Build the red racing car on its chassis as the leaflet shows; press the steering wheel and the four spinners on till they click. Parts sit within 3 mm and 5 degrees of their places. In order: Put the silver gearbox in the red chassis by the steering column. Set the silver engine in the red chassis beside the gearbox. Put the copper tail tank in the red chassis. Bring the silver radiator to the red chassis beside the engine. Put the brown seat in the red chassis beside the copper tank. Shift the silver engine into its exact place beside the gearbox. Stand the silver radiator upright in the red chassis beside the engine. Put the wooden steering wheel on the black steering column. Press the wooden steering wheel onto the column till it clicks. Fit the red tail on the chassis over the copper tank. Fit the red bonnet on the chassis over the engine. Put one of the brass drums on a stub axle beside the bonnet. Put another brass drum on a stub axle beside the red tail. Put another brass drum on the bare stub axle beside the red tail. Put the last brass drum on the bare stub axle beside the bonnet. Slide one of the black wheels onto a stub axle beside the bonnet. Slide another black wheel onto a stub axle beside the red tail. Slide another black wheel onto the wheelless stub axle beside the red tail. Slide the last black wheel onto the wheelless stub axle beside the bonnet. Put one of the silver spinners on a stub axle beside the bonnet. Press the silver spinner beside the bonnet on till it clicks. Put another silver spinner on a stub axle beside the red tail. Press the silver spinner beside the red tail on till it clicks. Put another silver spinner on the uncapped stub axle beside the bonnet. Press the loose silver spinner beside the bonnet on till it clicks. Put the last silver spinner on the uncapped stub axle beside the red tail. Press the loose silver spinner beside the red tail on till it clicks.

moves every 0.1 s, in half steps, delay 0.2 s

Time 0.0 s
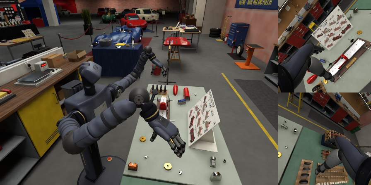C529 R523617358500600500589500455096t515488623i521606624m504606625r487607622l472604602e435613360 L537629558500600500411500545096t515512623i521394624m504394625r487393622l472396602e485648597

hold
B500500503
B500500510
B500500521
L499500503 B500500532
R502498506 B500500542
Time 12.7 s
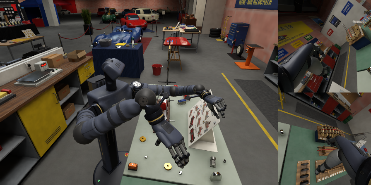C529 R526617350500600500576500435096t515488623i521606624m504606625r487607622l472604602e441613372 L611642424536571440493566574024t515480624i515426625m506457574r490459566l479461559e570661540

L505596449528466537500
L505594462524464536500
L505590473521460535500
L505588479520456533500
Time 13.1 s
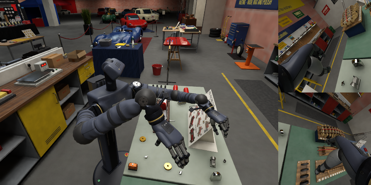C529 R526617350500600500576500435096t515488623i521606624m504606625r487607622l472604602e441613372 L611662412525590465461543582024t515480624i515426625m506457574r490459566l479461559e570661522

L505586483519456529500
L503584490518454526500e485504446
L501580497518452521500e484502449
L501574502516452515500
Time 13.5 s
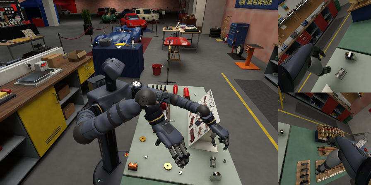C529 R526617350500600500576500435096t515488623i521606624m504606625r487607622l472604602e441613372 L611682408510598485429518568024t515480624i515426625m506457574r490459566l479461559e567662508

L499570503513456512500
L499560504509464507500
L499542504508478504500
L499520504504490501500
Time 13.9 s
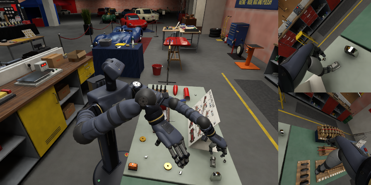C529 R526617350500600500576500435096t515488623i521606624m504606625r487607622l472604602e441613372 L611698409501600497408502540024t515480624i515426625m506457574r490459566l479461559e563664497

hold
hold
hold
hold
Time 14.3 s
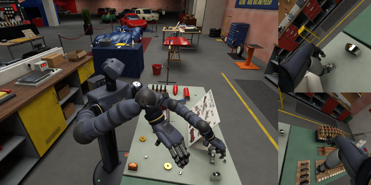C529 R526617350500600500576500435096t515488623i521606624m504606625r487607622l472604602e441613372 L611703410500600500406500533024t515480624i515426625m506457574r490459566l479461559e562666494

hold
L500498500509500497500
L498496501523502492500
L494496500532502489500
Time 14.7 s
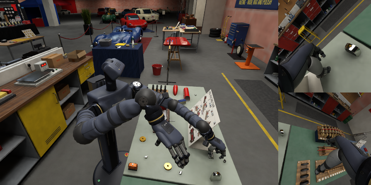C529 R526617350500600500576500435096t515488623i521606624m504606625r487607622l472604602e441613372 L611703410501600501406500533024t515480624i515426625m506457574r490459566l479461559e562666494

L494498500536500487500
L497504503532500489500
L500510506523500492500
L502508506511500496500
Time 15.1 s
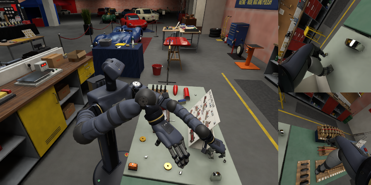C529 R526617350500600500576500435096t515488623i521606624m504606625r487607622l472604602e441613372 L611702411509597524406500534024t515480624i515426625m506457574r490459566l479461559e558661485

hold
hold
hold
hold
hold
